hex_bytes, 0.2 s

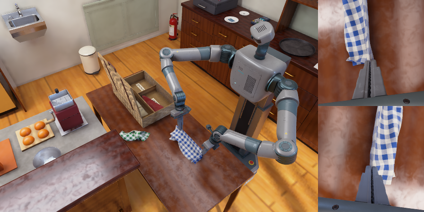R 138 1326 1071, 6 97 -25, -83 -9 -55, 2. L 280 1325 865, -24 96 13, 80 11 59, 2. Base. Camera 1403, -1 71 70, 100 1 0

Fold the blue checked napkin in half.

7D374E87E800800800FE37D98B98778497FE7F6FD6800800800
